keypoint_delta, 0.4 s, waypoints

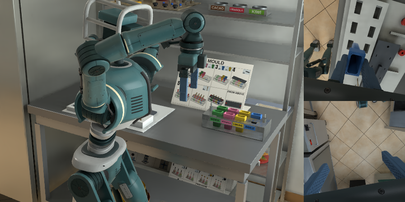R 119 438 1213, 0 100 0, 33 0 94, 110. L -295 729 2159, 0 100 1, 49 0 87, 29. Base. Camera 930, 1 36 93, 100 -2 0

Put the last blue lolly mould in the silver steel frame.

R500500500 L648492458497500494503499504 B500500500
